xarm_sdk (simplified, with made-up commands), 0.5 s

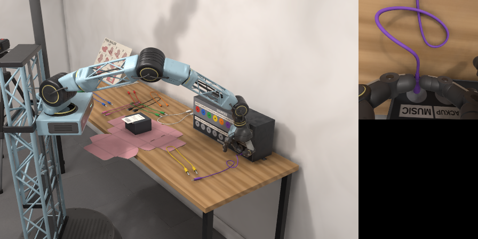R 948 -39 47, 15 14 -98, -62 78 2, 4, tips 0 -16 158, 30 94 177, 0 11 161, -30 95 176. Base. Camera 612 -1929 1112, 1 91 -42, 100 -1 0
arm.set_servo_cartesian([948.0, -39.2, 47.1, 178.9, 11.6, -141.6])
arm.set_gripper_position(20)
arm.move_thumb(0.0, -15.8, 158.3)
arm.move_index(30.3, 94.4, 176.6)
arm.move_middle(0.0, 11.2, 161.1)
arm.move_ring(-30.3, 94.5, 176.5)
base.move(0.0, 0.0, 0.0)

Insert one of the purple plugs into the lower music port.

arm.set_servo_cartesian([948.1, -39.2, 47.0, 179.0, 11.7, -142.1])
arm.set_gripper_position(32)
arm.move_thumb(0.0, -16.8, 158.4)
arm.move_index(30.3, 93.5, 176.5)
arm.move_middle(0.0, 12.1, 161.2)
arm.move_ring(-30.3, 94.2, 176.6)
